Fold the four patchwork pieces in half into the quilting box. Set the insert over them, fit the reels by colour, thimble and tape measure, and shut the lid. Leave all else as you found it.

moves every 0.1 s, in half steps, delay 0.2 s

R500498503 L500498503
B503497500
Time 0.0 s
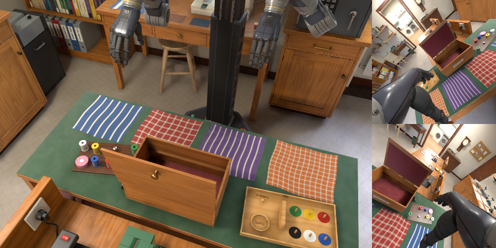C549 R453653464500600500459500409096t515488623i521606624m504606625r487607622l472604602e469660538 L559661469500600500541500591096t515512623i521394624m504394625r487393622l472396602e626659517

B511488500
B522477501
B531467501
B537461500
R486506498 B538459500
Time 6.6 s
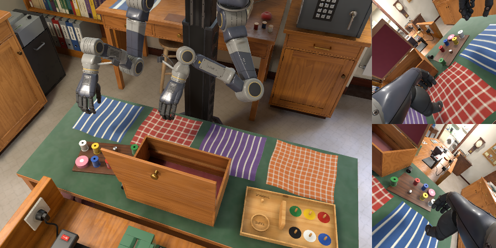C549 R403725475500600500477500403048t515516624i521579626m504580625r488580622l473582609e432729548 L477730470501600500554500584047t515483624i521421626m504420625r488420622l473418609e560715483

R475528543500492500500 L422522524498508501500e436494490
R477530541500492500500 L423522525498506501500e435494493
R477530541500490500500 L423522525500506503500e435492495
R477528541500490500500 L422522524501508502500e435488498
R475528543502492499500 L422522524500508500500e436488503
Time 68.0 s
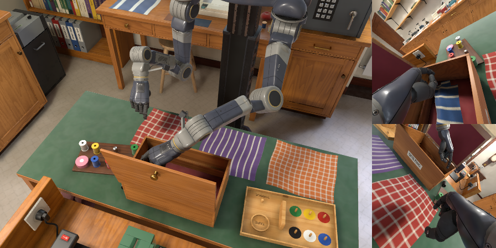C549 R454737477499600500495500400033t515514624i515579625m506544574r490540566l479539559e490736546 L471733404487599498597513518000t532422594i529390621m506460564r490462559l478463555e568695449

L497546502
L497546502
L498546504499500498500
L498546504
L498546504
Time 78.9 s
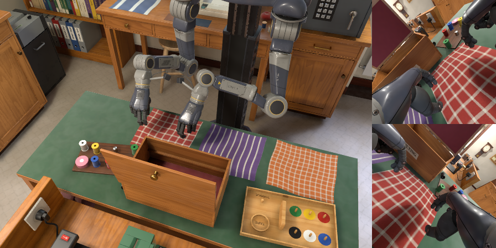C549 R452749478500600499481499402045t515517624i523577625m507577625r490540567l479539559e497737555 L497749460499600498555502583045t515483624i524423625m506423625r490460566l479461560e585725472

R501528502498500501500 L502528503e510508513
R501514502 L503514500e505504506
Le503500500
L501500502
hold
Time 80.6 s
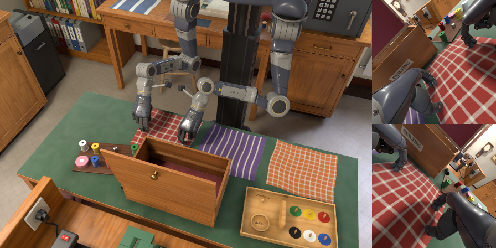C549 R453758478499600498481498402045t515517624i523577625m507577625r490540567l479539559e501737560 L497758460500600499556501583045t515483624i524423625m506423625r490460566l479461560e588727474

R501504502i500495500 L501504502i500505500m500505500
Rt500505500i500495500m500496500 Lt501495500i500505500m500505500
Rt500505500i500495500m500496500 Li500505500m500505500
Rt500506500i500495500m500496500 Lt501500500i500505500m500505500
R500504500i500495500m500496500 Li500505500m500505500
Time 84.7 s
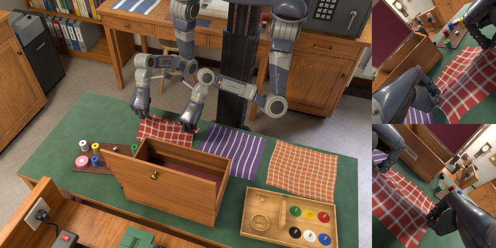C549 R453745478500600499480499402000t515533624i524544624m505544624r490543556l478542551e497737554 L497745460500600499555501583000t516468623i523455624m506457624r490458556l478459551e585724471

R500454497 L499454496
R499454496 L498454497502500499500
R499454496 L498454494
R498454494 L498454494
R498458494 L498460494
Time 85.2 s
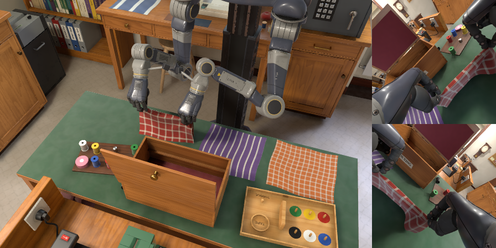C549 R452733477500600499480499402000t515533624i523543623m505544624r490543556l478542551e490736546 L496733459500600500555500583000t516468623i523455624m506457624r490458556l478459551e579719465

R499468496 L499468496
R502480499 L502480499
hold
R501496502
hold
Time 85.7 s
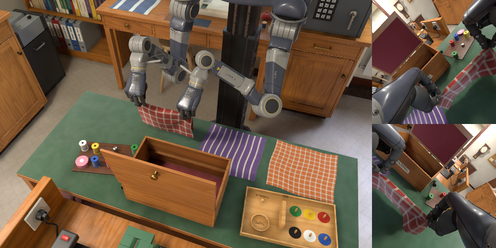C549 R451725476500600499480499402000t515533624i523543623m505544624r490543556l478542551e484734538 L496725457500600500555500583000t516468623i523455624m506457624r490458556l478459551e575715461

hold
hold
hold
hold
hold
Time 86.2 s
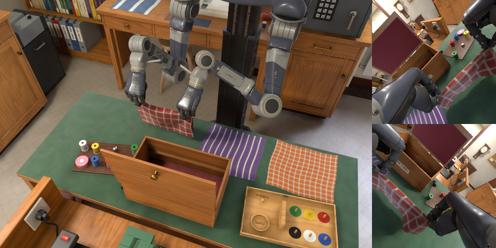C549 R451725476500600499480499402000t515533624i523543623m505544624r490543556l478542551e484734538 L496725457500600500555500583000t516468623i523455624m506457624r490458556l478459551e575715461

hold
hold
hold
hold
hold
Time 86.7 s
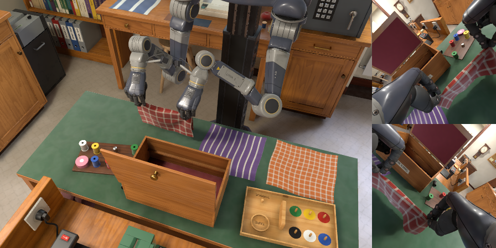C549 R451725476500600499480499402000t515533624i523543623m505544624r490543556l478542551e484734538 L496725457500600500555500583000t516468623i523455624m506457624r490458556l478459551e575715461

hold
hold
hold
hold
hold
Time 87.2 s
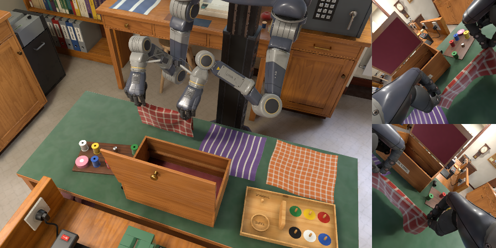C549 R451725476500600499480499402000t515533624i523543623m505544624r490543556l478542551e484734538 L496725457500600500555500583000t516468623i523455624m506457624r490458556l478459551e575715461

hold
hold
hold
R509490493 L509488493
R516478482501498502500 L516476482
R524464469 L526464472e512482480
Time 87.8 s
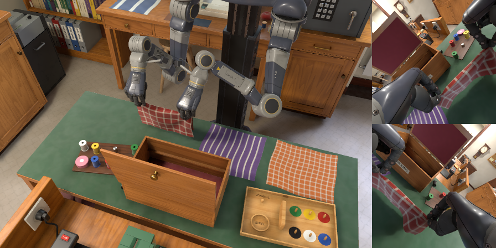C549 R451724475500600499480499402000t515533624i523543623m505544624r490543556l478542551e484734538 L496725457500600500555500583000t516468623i523455624m506457624r490458556l478459551e575715461

R529456459500498500500 L530456464500498500500
R531456455500498500500 L532456460
R531458455502498499500 L530458458
R527462453500498500500 L528460455500498500500
R526466452500498500500 L527464453
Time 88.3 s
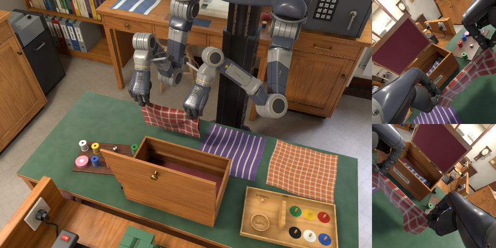C549 R459713464500600500482500402000t515533624i523543623m505544624r490543556l478542551e478727524 L503713446500600500555500584000t516468623i523455624m506457624r490458556l478459551e579710456

R526470452500496500500 L526470452500498500500
R524474450 L524476453500498500500
R520480448 L523480451
R522486447 L523486449500498500500
R521488443 L522488444e524486486
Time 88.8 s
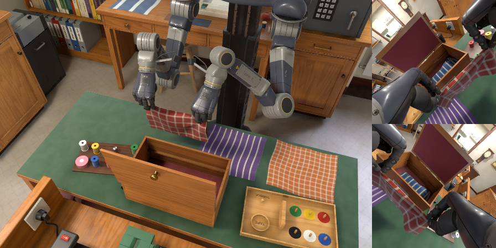C549 R465706450500600501484501401000t515533624i523543623m505544624r490543556l478542551e477720513 L510706433500600500553500585000t516468623i523455624m506457624r490458556l478459551e583706452

R522490437500498500500 L520490438
R521492433 L521492433
R518492432 L519492431
R515494435 L515494435
R510494439 L510494439
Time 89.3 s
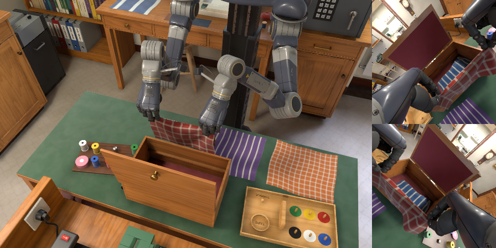C549 R470704434500600502485502401000t515533624i523543623m505544624r490543556l478542551e478714505 L515704417500600501553499585000t516468623i523455624m506457624r490458556l478459551e587703449

R503496446 L502496445
R497502454 L496502453
R489524460 L489524460
R487546467 L487546467
R491560482 L492558481e507520512
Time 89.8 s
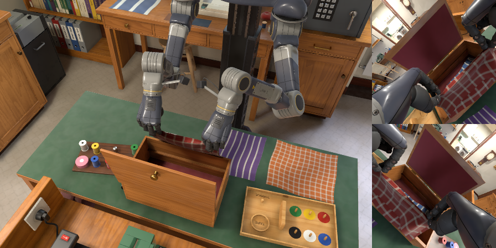C549 R471704418500600502485502401000t515533624i523543623m505544624r490543556l478542551e479707498 L516704401500600501553499585000t516468623i523455624m506457624r490458556l478459551e588699447

R498562494 L498560494
R500562503 L501562502
R501560504 L501562504
R501550504 L501550504
R501538504 L501536504
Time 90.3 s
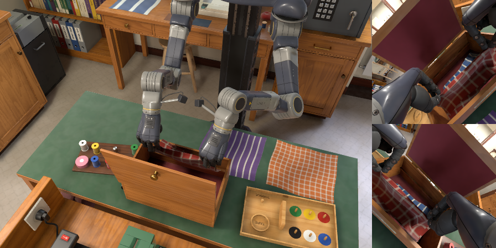C549 R470722414500600501485501401000t515533624i523544623m505544624r490543556l478542551e480714504 L514722397500600501553499585000t516468623i523455624m506457624r490458556l478459551e590707452

R501518504 L501518504
hold
R500498503 L501498502
hold
hold
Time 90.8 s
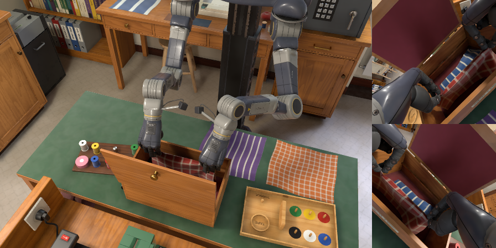C549 R470727415500600501485501401000t515533624i523544623m505544624r490543556l478542551e481716506 L514727398500600500553500585000t516468623i523455624m506457624r490458556l478459551e591709454

hold
hold
hold
hold
L500500503
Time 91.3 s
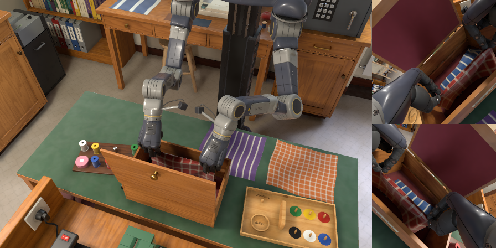C549 R470728415500600501485501401000t515533624i523544623m505544624r490543556l478542551e481716506 L515727398500600500553500585000t516468623i523455624m506457624r490458556l478459551e591709454

R500502500 L498504501
R499508498 L499508498
R498510497 L499508498
R498508497497502500500 L499508498
R498506497 L498508497
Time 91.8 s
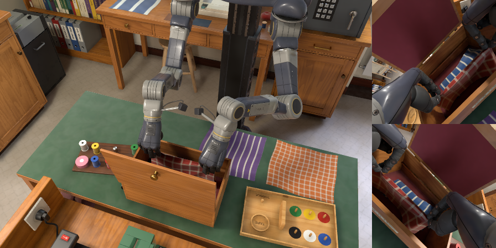C549 R469729414500600501485501401000t515533624i523544623m505544624r490543556l478542551e481716506 L514729397500600501553499585000t516468623i523455624m506457624r490458556l478459551e591710454

R498508497 L498510497
R498508497 L498510497498500501500
R498508497 L498508497
R498508497 L498506497
R498508494 L498506497
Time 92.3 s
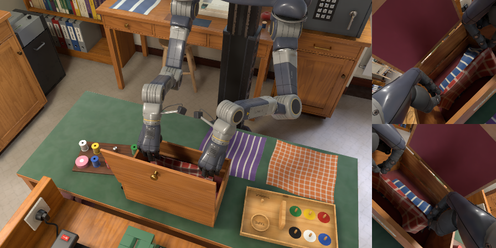C549 R469731412500600500484500401000t515533624i523544623m505544624r490543556l478542551e481716506 L514731396500600500553500585000t516468623i523455624m506457624r490458556l478459551e591710454

R498506494 L499508496
R498506494 L498508494
R496506495 L496506495
R496506495 L496506495
R496506495 L498506494
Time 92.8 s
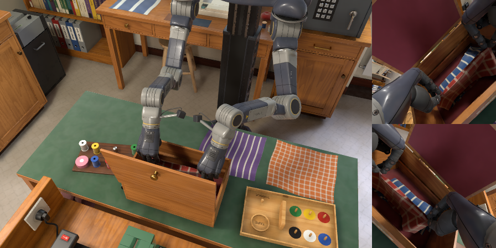C549 R468734410500600500485500401000t515533624i523544623m505544624r490543556l478542551e481716506 L513734394500600500553500585000t516468623i523455624m506457624r490458556l478459551e590710454

R498504494 L498504494
R498506494 L498504494
R498506494 L498506494
R498506494 L498506494
R498506494 L498506494
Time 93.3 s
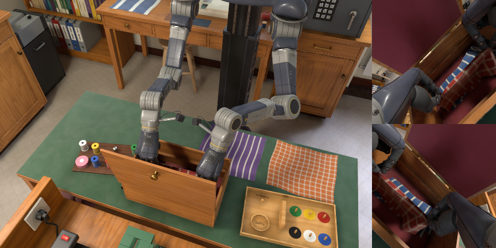C549 R467736408500600500484500401000t515533624i523544623m505544624r490543556l478542551e480715505 L512736392500600500553500585000t516468623i523455624m506457624r490458556l478459551e589710454

R498506494 L498506494
R498504494 L498506494
R498504494 L498506494
R498506494 L496504495
R499506496 L496504495
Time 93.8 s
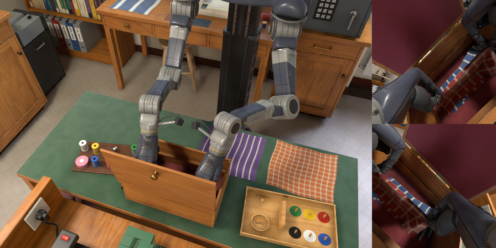C549 R466738406500600500484500401000t515533624i523544623m505544624r490543556l478542551e480714504 L511738389500600500553500585000t516468623i523455624m506457624r490458556l478459551e588709454

R499506496 L498506494
R496506495 L498506494
R496508495 L499506496
R496506495 L499506496
R499506496 L499508496
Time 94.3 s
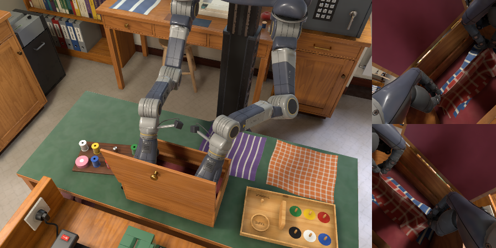C549 R465740404500600500484500401000t515533624i523544623m505544624r490543556l478542551e480713503 L510740387500600500553500585000t516468623i523455624m506457624r490458556l478459551e587709453

R499506496 L498508494
R498508494 L496506495
R496508495 L498506497
R498506497 L498508497
R498506497 L499508496e498492494
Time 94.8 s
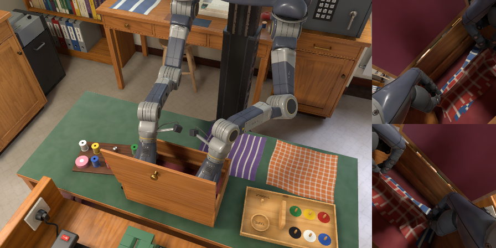C549 R465742402500600500484500401000t515533624i523544623m505544624r490543556l478542551e480712502 L510742385500600500553500585000t516468623i523455624m506457624r490458556l478459551e586708453

R499506496 L499506496
R499508496 L499508496
R498508497 L498508497
R498508497 L499506496
R498508497 L499506496
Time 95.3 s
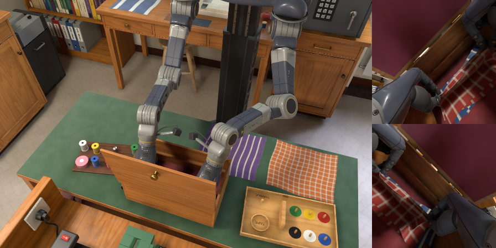C549 R464745400500600500484500401000t515533624i523544623m505544624r490543556l478542551e480711501 L509745384500600500553500585000t516468623i523455624m506457624r490458556l478459551e585708453

R499506496 L498506497
R499506496 L498508497
R498508497 L499508496
R498510497 L499508496
R498508497 L498508497
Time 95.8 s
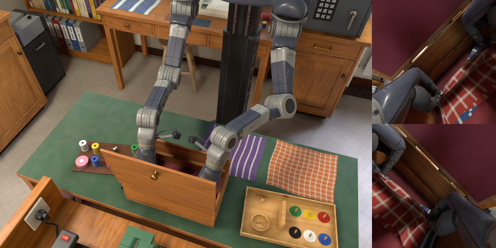C549 R463747398500600500485500401000t515533624i523544623m505544624r490543556l478542551e480710500 L508748382500600500553500585000t516468623i523455624m506457624r490458556l478459551e584707452

R499504498 L499504498
hold
L501498502
hold
hold
hold
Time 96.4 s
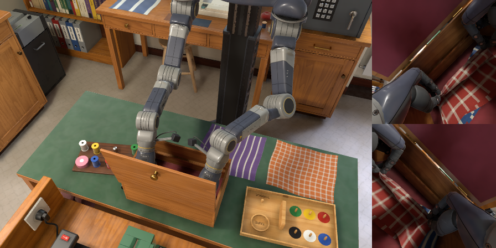C549 R463749398500600500484500401000t515533624i523544623m505544624r490543556l478542551e480709500 L508749381500600500553500585000t516468623i523455624m506457624r490458556l478459551e583707452

hold
hold
R500498503
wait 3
Rt501511497i499498499m500497498r500500501l500500501 Li499503499m499502499
Rt501505499i501507502m501506500r500500503 Lt500496499i501495501m500493501r500501503l501501502
Rt500498500i501517502m501516501r500496506l501499504 Lt499502501i501486503m501482502r500502508l501502506
Rt500494501i501517502m501520502r500497508l501496506 Lt499506501i501483501m501483501r500501506l500502505
Ri500517501m500517501l501497507 Li501485500m500484501l500501503
Ri500511500r500500504 Lt500504501i500488499r500500502l500500502
Rm500503500r500500502
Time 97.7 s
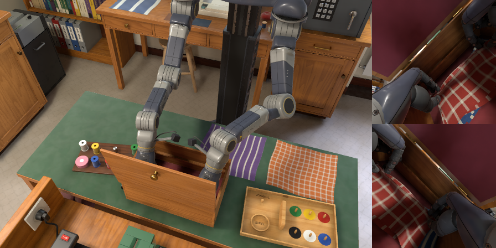C549 R463749397500600500484500401015t515530624i524558625m507561625r490540563l479539556e480709500 L508749381500600500553500585014t515470624i523443627m507440625r490459563l478461556e583707452

Li500496500r500500502
Lr500500502l500500502
hold
hold
Ll501500501
hold
Lm501499500
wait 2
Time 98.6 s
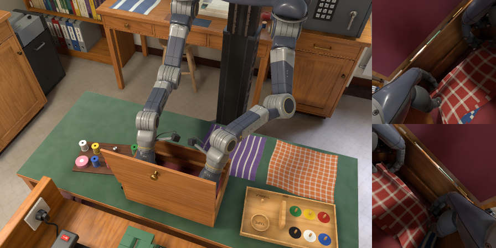C549 R463749398500600500484500401024t515527625i524567625m506566625r490540566l479539559e480709500 L508749381500600500553500585024t515473625i524434625m506434625r490459566l479461560e583707452

R501486504m500501500 L500488503
R501472504 L500474503
R500458503 L501456502
R502448503 L502446503m499500500
R502442506m500499500 L502442506
R503444510 L502444509
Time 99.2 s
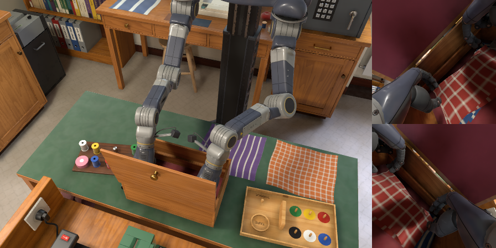C549 R463741398500600500484500401025t515527625i524567625m506567625r490540566l479539559e479708499 L508741381500600500553500585024t515473625i524434625m507433625r490459566l479461560e584705451

R504444515 L503444513
R506444518 L505444516500502497500
R509444521 L507444522e507482487
R509448521 L509446524500500500500e508484488
R508458519 L509458521
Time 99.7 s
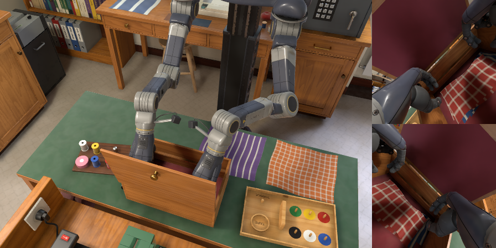C549 R464726401500600499484499401024t515527625i524567625m506566625r490540566l479539559e479706498 L509726384501600500553500585024t515473625i524434625m506433625r490459566l479461560e585701448

R505468516 L505470516
R503484510 L502484509
hold
L500498503
hold
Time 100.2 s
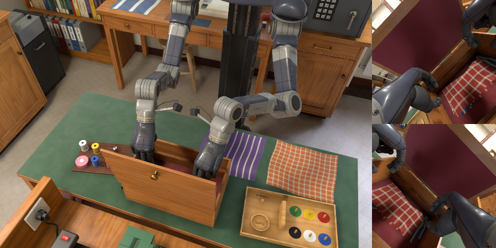C549 R466719404500600500484500401024t515527625i524567625m506566625r490540566l479539559e478706497 L510719387500600500553500585024t515473625i524434625m506433625r490459566l479461560e586700447

hold
hold
R514498514t500492500i500507500m500508500 L516498513t500508500i500492500m500492500
R531498526t500489500i500511500m500511500 L533500525t500511500i500489500m500489500
R552500540m500510500 L551500536m500491500
R564500549 L563500547
